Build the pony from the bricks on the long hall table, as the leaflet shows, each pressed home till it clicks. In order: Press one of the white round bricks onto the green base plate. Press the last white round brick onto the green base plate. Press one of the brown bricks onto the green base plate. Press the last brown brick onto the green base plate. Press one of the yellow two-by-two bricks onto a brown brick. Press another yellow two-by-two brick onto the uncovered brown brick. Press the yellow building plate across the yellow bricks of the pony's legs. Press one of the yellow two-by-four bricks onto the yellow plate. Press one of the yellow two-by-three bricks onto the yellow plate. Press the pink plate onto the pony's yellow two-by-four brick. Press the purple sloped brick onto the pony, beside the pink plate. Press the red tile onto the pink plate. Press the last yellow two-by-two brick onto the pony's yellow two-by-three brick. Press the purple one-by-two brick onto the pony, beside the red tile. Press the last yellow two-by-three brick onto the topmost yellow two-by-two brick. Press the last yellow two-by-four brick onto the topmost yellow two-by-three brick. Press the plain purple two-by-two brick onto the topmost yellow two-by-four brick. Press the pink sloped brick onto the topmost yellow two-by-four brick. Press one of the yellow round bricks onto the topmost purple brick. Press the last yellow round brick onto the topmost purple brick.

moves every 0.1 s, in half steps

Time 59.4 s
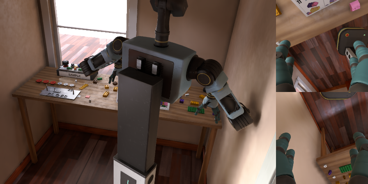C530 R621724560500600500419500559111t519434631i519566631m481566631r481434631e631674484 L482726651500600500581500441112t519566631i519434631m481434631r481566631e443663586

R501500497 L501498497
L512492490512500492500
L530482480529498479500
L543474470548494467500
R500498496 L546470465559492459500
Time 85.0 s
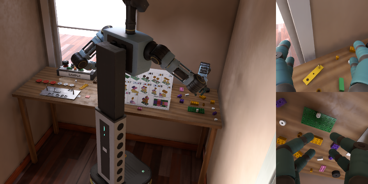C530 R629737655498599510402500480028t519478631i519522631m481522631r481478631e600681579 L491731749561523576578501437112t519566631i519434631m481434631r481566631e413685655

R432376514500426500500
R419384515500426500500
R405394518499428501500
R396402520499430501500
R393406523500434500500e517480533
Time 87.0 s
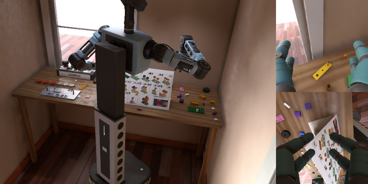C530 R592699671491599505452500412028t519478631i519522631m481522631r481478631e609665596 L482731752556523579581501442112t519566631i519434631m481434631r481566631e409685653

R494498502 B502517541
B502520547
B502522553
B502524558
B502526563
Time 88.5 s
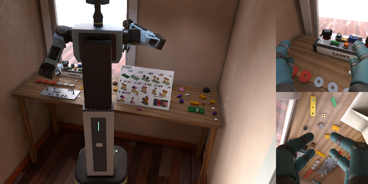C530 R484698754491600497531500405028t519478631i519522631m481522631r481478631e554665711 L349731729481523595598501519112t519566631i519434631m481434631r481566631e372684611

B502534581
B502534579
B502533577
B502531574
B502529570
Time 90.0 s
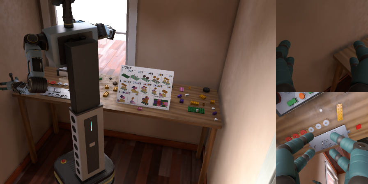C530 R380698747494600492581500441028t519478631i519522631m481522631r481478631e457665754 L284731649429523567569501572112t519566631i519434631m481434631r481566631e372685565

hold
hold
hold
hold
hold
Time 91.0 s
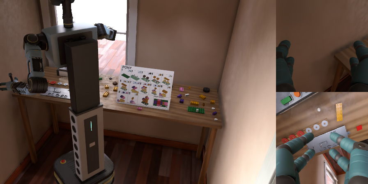C530 R382706744494600492581500441028t519478631i519522631m481522631r481478631e460667753 L284731649429523567569501573112t519566631i519434631m481434631r481566631e372685564

R557598433
R549608444
R519614479
R488618516
R464620545
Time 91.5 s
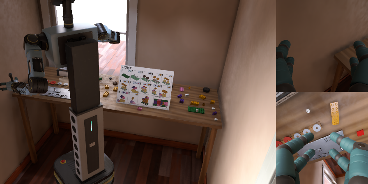C530 R388730738494600492581500441028t519478631i519522631m481522631r481478631e467672748 L284731649429523567569501573112t519566631i519434631m481434631r481566631e372685564

R454622556
R457626553
R466626542
R478616529
R488600516
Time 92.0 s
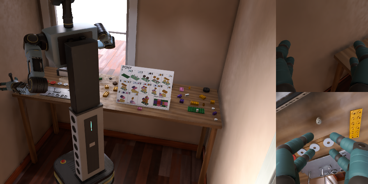C530 R380756747495599491581499441028t519478631i519522631m481522631r481478631e458682745 L284731649429523566569501573112t519566631i519434631m481434631r481566631e372685564

R495566509
hold
hold
hold
hold
R499518501
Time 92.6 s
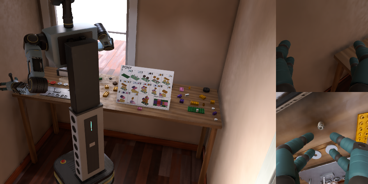C530 R380762748494600492581500441028t519478631i519522631m481522631r481478631e456684744 L284731649429523567569501573112t519566631i519434631m481434631r481566631e372685564

R497536503
R496550502
R497550500
R499544499
R501534499
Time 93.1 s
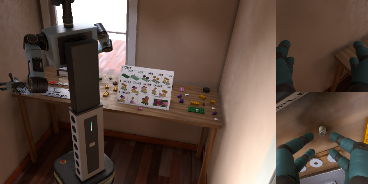C530 R379771748494600492581500441028t519478631i519522631m481522631r481478631e452687742 L284731649429523566569501573112t519566631i519434631m481434631r481566631e372685564

R501522499
R501514499
hold
hold
hold
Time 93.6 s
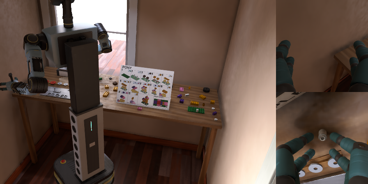C530 R379774748494600492581500441028t519478631i519522631m481522631r481478631e451688741 L284731649429523567569501573112t519566631i519434631m481434631r481566631e372685564

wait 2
Rt500512500i500489500m500488500r500512500
hold
R503498497t500504500i500496500m500496500r500504500
Rt500509496i500486494m500486494r500514494
Rt500517491i500474486m500476486r500524486
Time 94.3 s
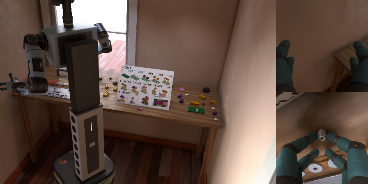C530 R379774748494600492581500441013t519486632i519516631m481513631r481487631e452688741 L284731649429523567569501573112t519566631i519434631m481434631r481566631e372685564

Rt500524486i500465478m500467478r500533478
Rt500525485i500463475m500471479r500529479
Rt500526485i500461472m500470477r500530477
Rt500527484i500459469m500468475r500532475
Rt500527483i500458468m500468474r500532474
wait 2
R501482499500502500500
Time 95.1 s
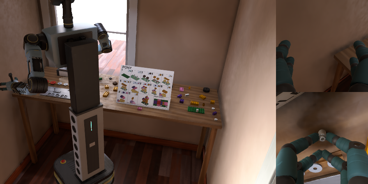C530 R379774748494600492581500441008t518489629i519513630m481505627r481495627e452688741 L284731649429523567569501573112t519566631i519434631m481434631r481566631e372685564

R501464499500508500500
R501454499500530500500
R501454499500554500500
R503458497500574500500
R503460497500584500500
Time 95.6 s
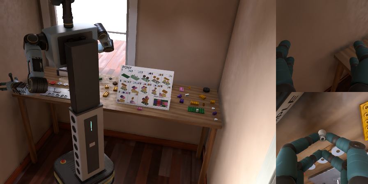C530 R379765748492600494559500419008t518489629i519513630m481505627r481495627e455687742 L284731649429523567569501573112t519566631i519434631m481434631r481566631e372685564

R503462497500586500500
R504464496500586500500
R503466497500588500500
R504468496500588500500
R504470496500588500500
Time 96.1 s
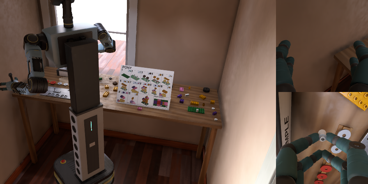C530 R380758747490600500501500400008t518489629i519513630m481505627r481495627e459687740 L284731649429523567569501573112t519566631i519434631m481434631r481566631e372685564

R504470496500588500500
R506470497500588500500
R504472496500588500500t500527484i500458467
R504472496500586500500
R504474496500586500500
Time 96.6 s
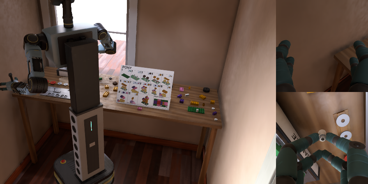C530 R381752747492600506443500418008t518489629i519513630m481505627r481495627e461689738 L284731649429523567569501573112t519566631i519434631m481434631r481566631e372685564

R504472496500588500500
R505474494500588500500
R507474495500588500500
R507474495500588500500
R508474494500586500500
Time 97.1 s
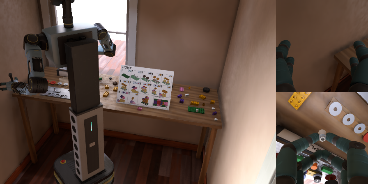C530 R382747746496600509408500461008t518489629i519513630m481505627r481495627e460693734 L284731649429523567569501573112t519566631i519434631m481434631r481566631e372685564

R508474494500586500500
R508474494500586500500
R508474494501588499500
R510476493501588499500
R511476491501588499500
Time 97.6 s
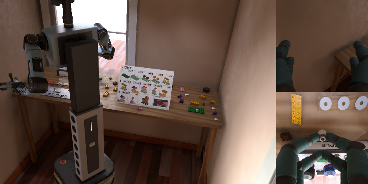C530 R384742745503600510404500528008t518489629i519513630m481505627r481495627e457697730 L284731649429523567569501573112t519566631i519434631m481434631r481566631e372685564

R512476492500588500500
R512476492500588500500
R514476491500588500500t500526484e486516479
R514476491501586499500e494502497
R515476492501586499500e503488517
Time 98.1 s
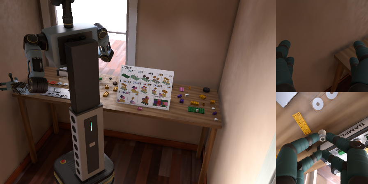C530 R386737744507600506434500575008t518489629i519513630m481505627r481495627e455701725 L284731649429523567569501573112t519566631i519434631m481434631r481566631e372685564

R515474492500586500500e508480529
R517474491500588500500i500457466e513476533
R517472491500588500500e514474535
R517470491500588500500e515470533
R517468491500588500500e517468535
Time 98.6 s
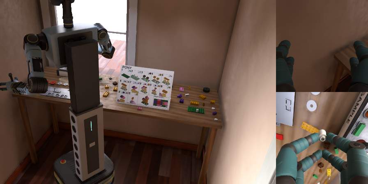C530 R389731742510600501495499600008t518489629i519513630m481505627r481495627e457696732 L284731649429523567569501573112t519566631i519434631m481434631r481566631e372685564

R517466491500588500500e518464536
R515464492500584500500e517464535
R511474494499560499500e512472525
R506484497
hold
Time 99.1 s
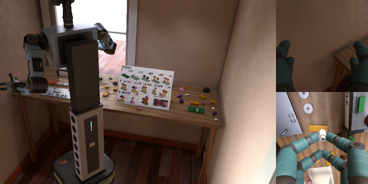C530 R391726740509600497538500593008t518489629i519513630m481505627r481495627e460690737 L284731649429523567569501573112t519566631i519434631m481434631r481566631e372685564

R501498499500504500500
hold
hold
hold
B499498497
B496491487
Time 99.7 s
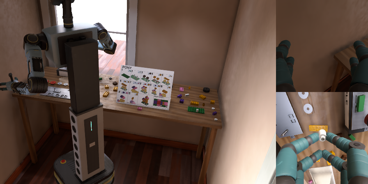C530 R392726741509599496540500592008t518489629i519513630m481505627r481495627e461690738 L284731649429523567569501573112t519566631i519434631m481434631r481566631e372685564

B492480474
B488470461
B484462450
B480456440
B477451433
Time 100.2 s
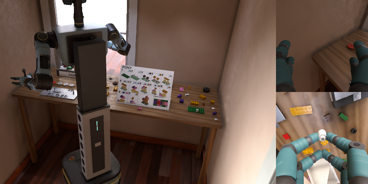C530 R426726747509599495554500584008t518489629i519513630m481505627r481495627e494689733 L306731674441523577579501561112t519566631i519434631m481434631r481566631e379684576

Rt500526486i500457465 B475447428
B474446426
B475447427
B477449430
Rt500526485i500459467m500469475r500531475 B479453436
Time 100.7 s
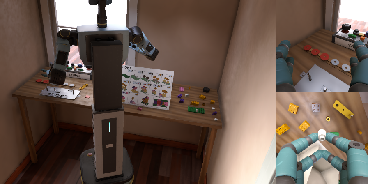C530 R487726744507600493575500567008t518488630i519513630m481505627r481495627e547690712 L351731706464523590593501537112t519566631i519434631m481434631r481566631e394685592

B481459445
Ri500460468m500469476r500530476 B485467455
B490476467
Rt500525486m500470477r500530477 B494486480
hold
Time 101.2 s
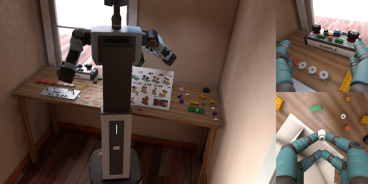C530 R518726735505600492584500555008t518488630i519513630m481505627r481495627e574690695 L378731718477523595597502523112t519566631i519434631m481434631r481566631e404685600

hold
hold
hold
hold
R505500497500470500500e516474517
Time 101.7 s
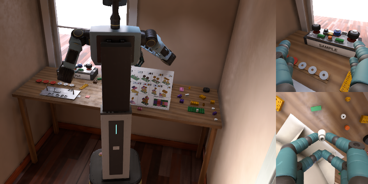C530 R518726736506599492584500554008t518488630i519513630m481505627r481495627e574690695 L378731719478523595597501522112t519566631i519434631m481434631r481566631e404685600

R500500498500442500500e530450531
R498498500500420500500e537434538
R498498500500412500500
R500498498500410502500
R502500498500414502500
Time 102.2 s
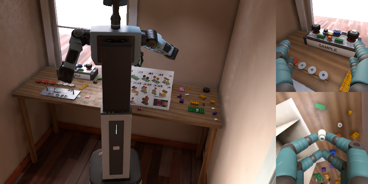C530 R518726736509599496547499588008t518488630i519513630m481505627r481495627e579680700 L378731719478523595597501522112t519566631i519434631m481434631r481566631e404685600

R501500496500438500500
R500500498500466500500
hold
hold
hold
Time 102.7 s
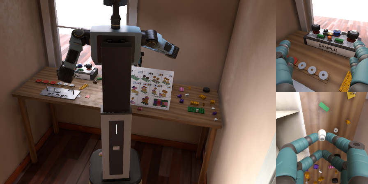C530 R518726736510600499521499598008t518488630i519513630m481505627r481495627e580679701 L378731719478523595597501522112t519566631i519434631m481434631r481566631e404685600

hold
R500498498e507482509
Re513458522
Re517436531
Re517428533
Re513424532
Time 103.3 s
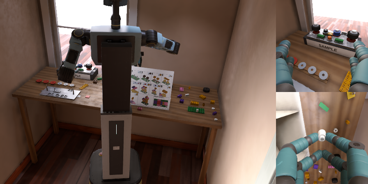C530 R518726736510599499521499598008t518488630i519513630m481505627r481495627e582670705 L378731719478523595597501522112t519566631i519434631m481434631r481566631e404685600

Re509424532
Re506424529
Re502422529
Re496424528
Re490426527
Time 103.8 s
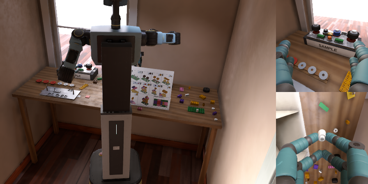C530 R518726736510600499521499598008t518488630i519513630m481505627r481495627e583655711 L378731719478523595597501522112t519566631i519434631m481434631r481566631e404685600

R502498498e491436521
Re494454513
hold
hold
hold
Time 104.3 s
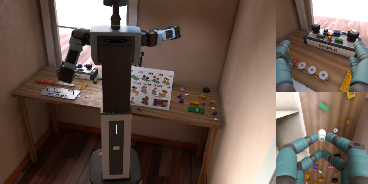C530 R518726736510600499521499598008t518488630i519513630m481505627r481495627e582646714 L378731719478523595597501522112t519566631i519434631m481434631r481566631e404685600

R500500498
hold
R505500495
R518504487500498500500
R540506476500496500500
R564508464500494500500
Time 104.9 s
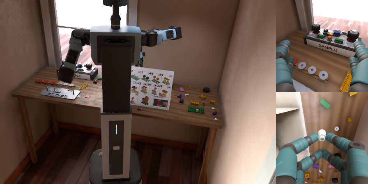C530 R521726734510600498520500598008t518488630i519513630m481505627r481495627e584646712 L378731719478523595598501522112t519566631i519434631m481434631r481566631e404685600

R587506459500492500500
R608498456500488500500
R622490460500486500500
R629480466498486498500
R630472472498486498500
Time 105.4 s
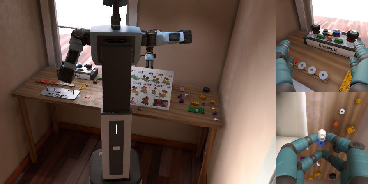C530 R545725726509600499511500599008t518488630i519513630m481505627r481495627e599646689 L379731719478523595598501522112t519566631i519434631m481434631r481566631e404685600

R631466476498484498500
R631464476500484498500
R632464474500482498500e507504353
R630464470500482498500
R628468461498482500500
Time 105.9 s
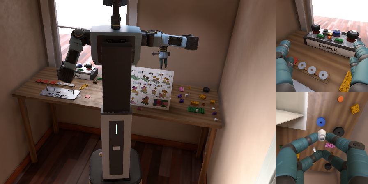C530 R572718721509600501499499600008t518488630i519513630m481505627r481495627e603645658 L379731719478523595598501522112t519566631i519434631m481434631r481566631e404685600

R627474453498482498500
R624480445498482498500e470502384
R621486436500482498500
R617494427500480498500
R612502418500480498500
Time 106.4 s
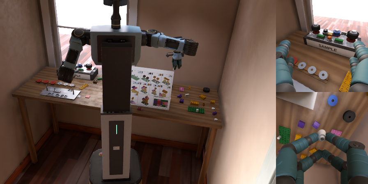C530 R595715710509600502488499599008t518488630i519513630m481505627r481495627e597645635 L379731719478523595598501522112t519566631i519434631m481434631r481566631e404684600

R607510413498480498500e456488420
R601518409498480498500e455490428
R596526406498480498500e457488439
R590532403500482498500e466464458
R586538402500482498500e477440476
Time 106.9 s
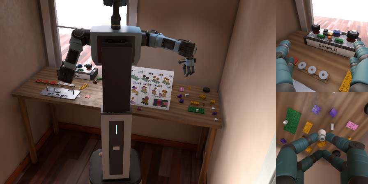C530 R617720690509600503472499596008t518488630i519513630m481505627r481495627e588642621 L379731719478523595597501522112t519566631i519434631m481434631r481566631e404685600

R583544400500482498500e489428494
R578548401498482498500e498430510
R576554403498482498500e509446522
R572562404498482498500e517462531
R569570406500482498500e521486532
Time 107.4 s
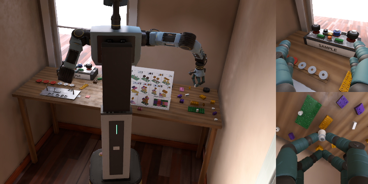C530 R632730672508600504461499592008t518488630i519513630m481505627r481495627e588630622 L379731719478523595598501522112t519566631i519434631m481434631r481566631e404685600

R567578409500484498500
R562586415500484498500
R556596424498484498500
R549604435498486498500
R540612450498486498500
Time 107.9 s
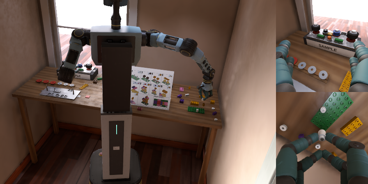C530 R645749654508600506451499587008t518488630i519513630m481505627r481495627e591641625 L379731719478523595598501522112t519566631i519434631m481434631r481566631e404685600

R532614465498488498500e504618525
R521604479498490498500t501525487i499460468e496614526
R509586491e487604520
R500556498
hold
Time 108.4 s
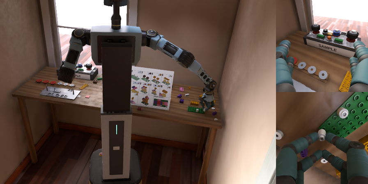C530 R650769648509599506446500584008t519487630i519512630m481505627r481495627e590663629 L379731719478523595598501522112t519566631i519434631m481434631r481566631e404685600

Ri499461469
hold
hold
Rt499525487i499461470m500471478r500529478
hold
hold
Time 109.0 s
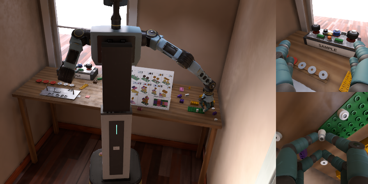C530 R650770649509599505446500584008t519487630i519512630m481505627r481495627e590664629 L379731719478523595597501522112t519566631i519434631m481434631r481566631e404685600

hold
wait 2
R497498504
R495498505
hold
hold
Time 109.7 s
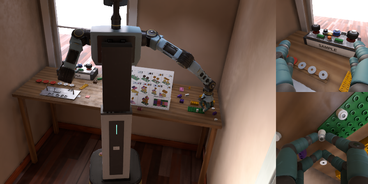C530 R649770649509599505446500584008t518487630i519512630m481505627r481495627e590664629 L379731719478523595597501522112t519566631i519434631m481434631r481566631e404685600

hold
R498500502500500502500i499462471
R498504498503500505500
R496508497509500507500
R496510497
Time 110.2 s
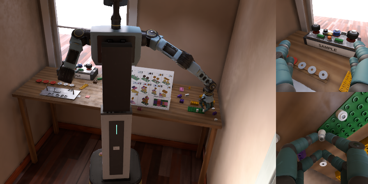C530 R649771649506599508446496584008t518487630i519512630m481505627r481495627e590665630 L379731719478523595597501522112t519566631i519434631m481434631r481566631e404685600

R498508500
R498506502e492518501
R500504502e492518501
R500504502
hold
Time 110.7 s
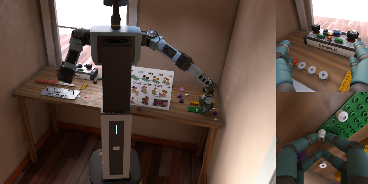C530 R649772649505599509446495584008t518487630i519512630m481505627r481495627e588669630 L379731719478523595597501522112t519566631i519434631m481434631r481566631e404685600

hold
R500504502
hold
hold
hold
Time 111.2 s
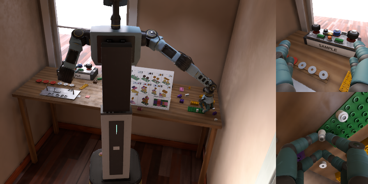C530 R649772649505599509446495584008t518487630i519512630m481505627r481495627e588670630 L378731719478523595597501522112t519566631i519434631m481434631r481566631e404685600

hold
hold
R500506502
hold
hold
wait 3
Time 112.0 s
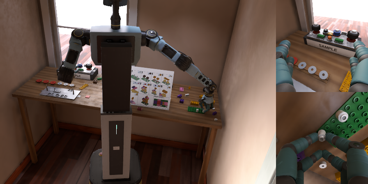C530 R649772649505599509446495584008t518487630i519512630m481505627r481495627e588670631 L378731719478523595597501522112t519566631i519434631m481434631r481566631e404685600

R500498502
R500494502
hold
R500494500
hold
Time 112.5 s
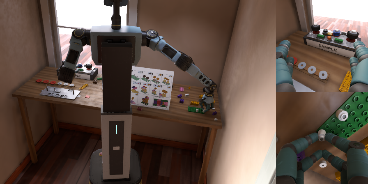C530 R649771649505599509446495584008t518487630i519512630m481505627r481495627e588669630 L379731719478523595597501522112t519566631i519434631m481434631r481566631e404685600

hold
R498500502
R498504502
hold
R498504502
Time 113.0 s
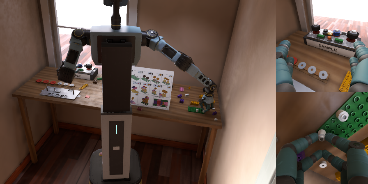C530 R649772649505599509446495584008t518487630i519512630m481505627r481495627e588669630 L379731719478523595597501522112t519566631i519434631m481434631r481566631e404685600

hold
hold
hold
R498500500
R498496500
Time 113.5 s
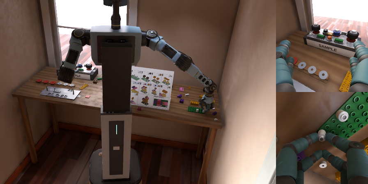C530 R649772649505599509446495584008t518487630i519512630m481505627r481495627e588669630 L379731719478523595597501522112t519566631i519434631m481434631r481566631e404685600

hold
R498494500
hold
R498498502
R498500502
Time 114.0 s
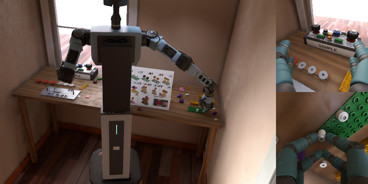C530 R649771649505599509446495584008t518487630i519512630m481505627r481495627e588669629 L379731719478523595597501522112t519566631i519434631m481434631r481566631e404685600

R498504502
R498504502
R498504502
hold
hold
